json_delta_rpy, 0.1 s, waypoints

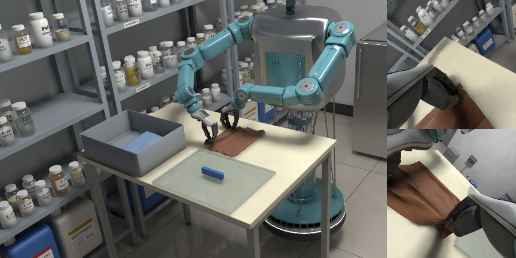R 530 -148 41, 0 -1 -100, 1 100 -1, 0, tips 16 43 122, 20 56 124, 4 53 122. L 350 -166 14, 0 -1 -100, 1 100 -1, 10, tips 15 -36 123, 21 -60 124, 4 -61 124. Base. Camera 1858 994 953, -66 -61 -44, -63 76 -12

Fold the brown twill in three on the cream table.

{"right": {"position": {"x": 0.1, "y": -0.1, "z": -0.5}, "rotation": {"roll": 0.0, "pitch": 0.1, "yaw": -0.1}, "thumb": {"thumb_x": 3.1, "thumb_y": 21.9, "thumb_z": -11.0}, "index": {"index_x": 0.1, "index_y": -14.6, "index_z": -6.5}, "middle": {"middle_x": 0.5, "middle_y": -3.7, "middle_z": -1.8}}, "left": {"position": {"x": 0.0, "y": 0.1, "z": 3.1}, "rotation": {"roll": 0.1, "pitch": 0.1, "yaw": 0.0}, "grip": 0.20, "thumb": {"thumb_x": 0.0, "thumb_y": 6.2, "thumb_z": 1.1}, "index": {"index_x": 0.0, "index_y": -5.3, "index_z": 1.1}, "middle": {"middle_x": 0.0, "middle_y": -4.1, "middle_z": 1.1}}, "base": {"forward": 0.0, "left": 0.2, "turn_left": 0.0}}
